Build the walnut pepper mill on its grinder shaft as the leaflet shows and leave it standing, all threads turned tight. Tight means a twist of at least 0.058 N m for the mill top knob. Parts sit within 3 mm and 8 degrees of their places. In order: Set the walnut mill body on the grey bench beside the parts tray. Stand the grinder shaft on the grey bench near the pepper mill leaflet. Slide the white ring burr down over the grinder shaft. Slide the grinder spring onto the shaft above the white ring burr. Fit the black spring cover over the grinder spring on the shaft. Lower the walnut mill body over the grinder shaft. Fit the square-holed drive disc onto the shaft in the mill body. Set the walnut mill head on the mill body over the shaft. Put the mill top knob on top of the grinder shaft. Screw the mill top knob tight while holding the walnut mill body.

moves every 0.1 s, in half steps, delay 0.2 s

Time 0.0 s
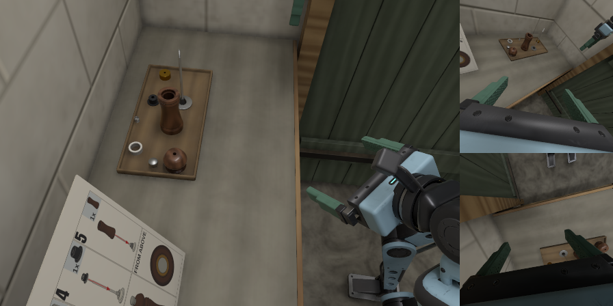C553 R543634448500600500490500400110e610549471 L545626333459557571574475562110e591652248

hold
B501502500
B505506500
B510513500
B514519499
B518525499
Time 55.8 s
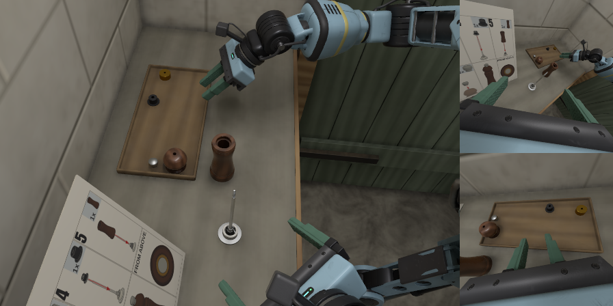C553 R486673423429570492489500599035e600637435 L512626298460557572575475561110e558652213

R407524512501516502500
R417522504501514502500
R440518501501510502500
R463512498501506502500
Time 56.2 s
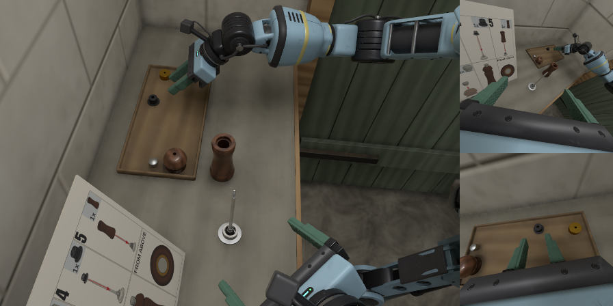C553 R466677428429570500501500600035e581641425 L512626298460557572575475562110e558652213

R483506501
R494502499
hold
hold
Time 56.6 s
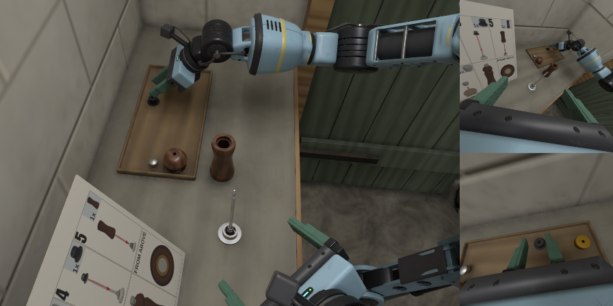C553 R459679428428570503505500600035e576641422 L512626298460557572575475561110e558652213

R499500498
hold
R500500500
hold
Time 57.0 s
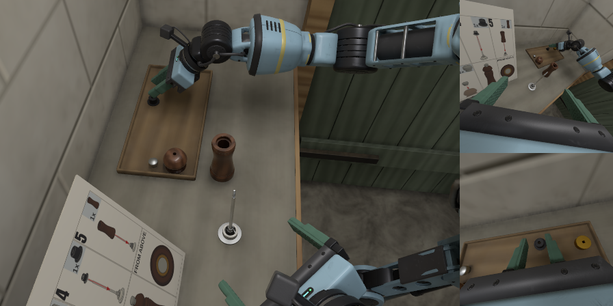C553 R459679428428570503505500600035e575641421 L512626298460557572575475561110e558652213

hold
R496516501
R491530502
R488534501
R491530502
R493526501
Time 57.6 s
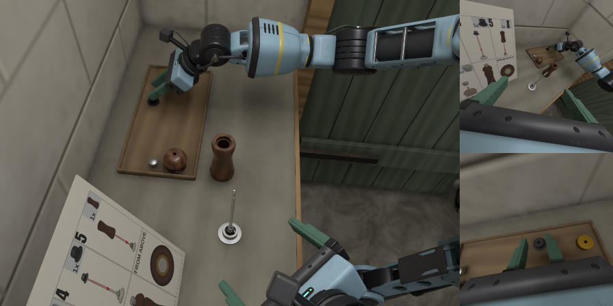C553 R458684428428570503505500600035e574641419 L512626298460557572575475561110e558652213

R493520501
R494512499
R500504500
hold
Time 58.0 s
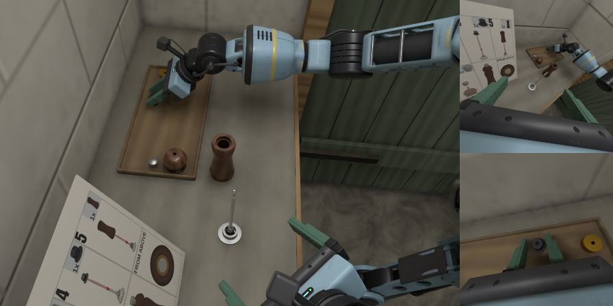C553 R456689428428570503505500600035e572642417 L512626298460557572575475561110e558652213

hold
R500500500500500500479
hold
hold
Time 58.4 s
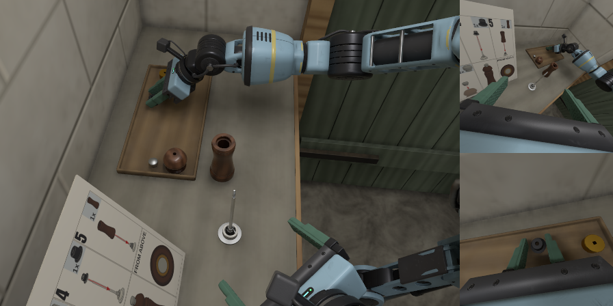C553 R456689428428570503505500600035e572642417 L512626298460557572575475561110e558652213

hold
R500496500
R500476497
R502456496
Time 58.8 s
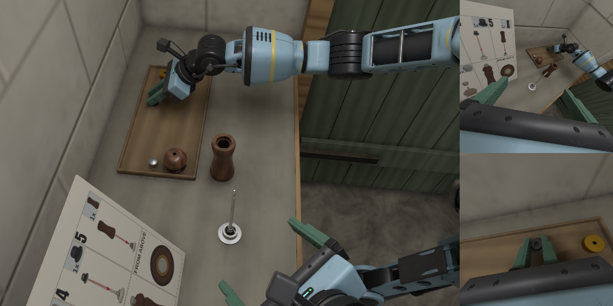C553 R456689428428570503505500600021e572642417 L512626298460557572575475561110e558652213

R509454488500496500500
R513458477500490500500
R522450463500484500500
R529436449500480500500
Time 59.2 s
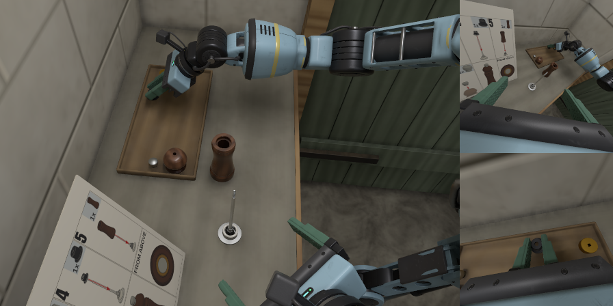C553 R457681426428569502503500600021e575641421 L512626298460557572575475561110e558652213

R534428440499478498500
R538424432499474498500
R542426427500474500500
R545432421500474500500
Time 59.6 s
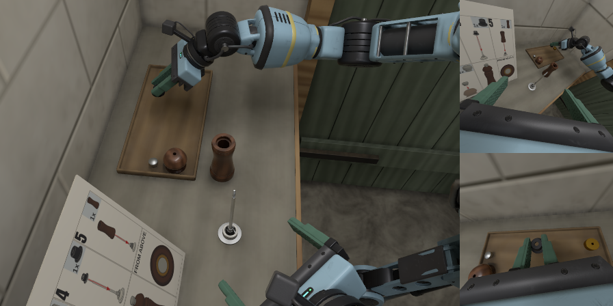C553 R464666415429570491488500599021e580638427 L512626298460557572575475561110e558652213

R549440416499472498500
R550448415499472498500
R554458410499472498500
R557466407497472500500
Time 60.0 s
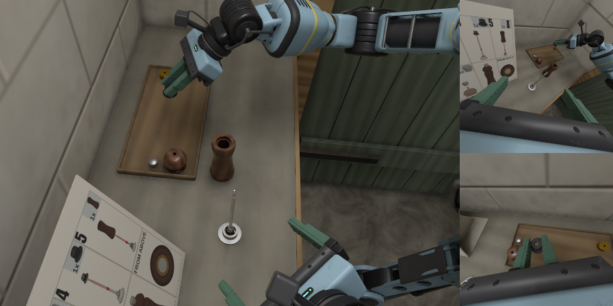C553 R474652398432570478468499595021e583635431 L512626298460557572575475561110e558652213

R558474406498474501500
R559482403500474500500
R559490403499474498500
R559496403499476498500
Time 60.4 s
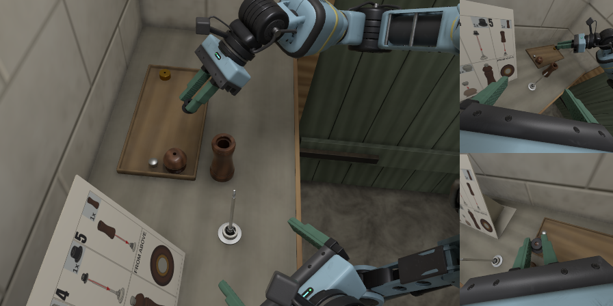C553 R487645378437569465451499587021e585635432 L512626298460557572575475561110e558652213

R560500402500476500500
R559500403500476500500
R555500411499478498500
R548500425499482498500
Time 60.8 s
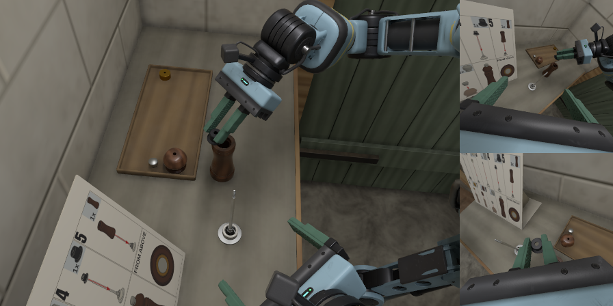C553 R500644357445570454435499576021e583639428 L512626298460557572575475561110e558652213

R535500444500486500500
R523500464500490500500
R511500481
hold
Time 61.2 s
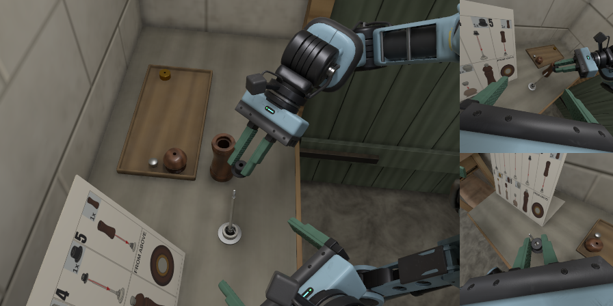C553 R510644342451570447427500568021e580642423 L512626298460557572575475561110e558652213

R502500499
hold
hold
hold
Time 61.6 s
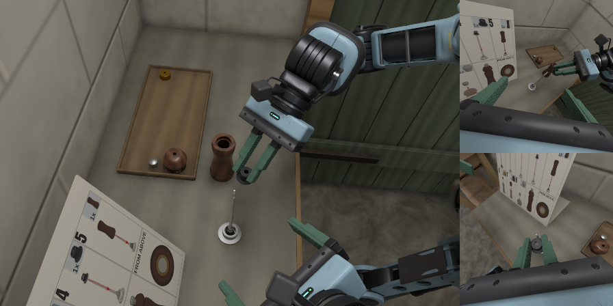C553 R511644340452570447426500567021e580642423 L512626298460557572575475561110e558652213

hold
R491500492
R485500484
R481500479
R481502479
